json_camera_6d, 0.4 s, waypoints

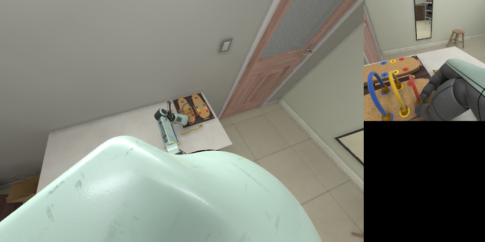R 24 -29 1004, 18 -5 98, 94 32 -15, 0, tips 21 44 148, 23 69 150, 8 54 76, -13 52 67. Base. Head 43 60. Camera 1722, 0 -50 -87
{"arm": {"position": [0.024, -0.029, 1.004], "rotation": [0.307, -0.947, -0.099, 0.935, 0.319, -0.154], "gripper": 0.000, "thumb": [0.021, 0.044, 0.148], "index": [0.023, 0.069, 0.150], "middle": [0.008, 0.054, 0.076], "ring": [-0.013, 0.052, 0.067]}, "base": [0.000, 0.000, 0.000], "head": [0.742, 1.049]}

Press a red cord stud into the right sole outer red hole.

{"arm": {"position": [0.024, -0.028, 1.005], "rotation": [0.308, -0.948, -0.086, 0.936, 0.318, -0.153], "gripper": 0.000, "thumb": [0.021, 0.043, 0.148], "index": [0.023, 0.069, 0.150], "middle": [0.008, 0.054, 0.076], "ring": [-0.013, 0.051, 0.067]}, "base": [0.000, 0.000, -0.001], "head": [0.742, 1.049]}
